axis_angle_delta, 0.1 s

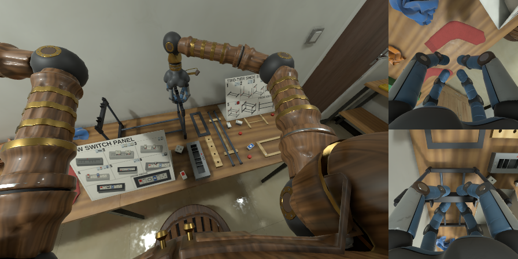R 725 -67 1051, -1 0 -100, -75 67 1, 26, tips 0 -23 178, 23 0 178, -1 23 178, -23 1 178. L 512 662 1148, 0 0 -100, 0 -100 0, 30, tips 0 25 179, 25 0 179, 0 -25 179, -25 0 179. Base. Head -13 51. Camera 112 -16 1534, 60 -14 -79, -23 -97 0

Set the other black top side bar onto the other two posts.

right position: 0.0 0.0 -0.5; rotation: 0.15 0.19 0.97 0.1; gripper: 1.1; thumb: 0.0 0.5 -0.2; index: -0.8 0.5 -0.4; middle: 0.5 -0.8 -0.3; ring: 0.7 -0.6 -0.4
left position: 0.0 0.0 0.0; gripper: 3.0; thumb: 0.0 -0.1 -0.1; index: 0.0 0.0 0.0; middle: 0.0 0.0 0.0; ring: 0.0 0.0 0.0
base: 0.0 0.0 0.0
head: -0.1 0.0
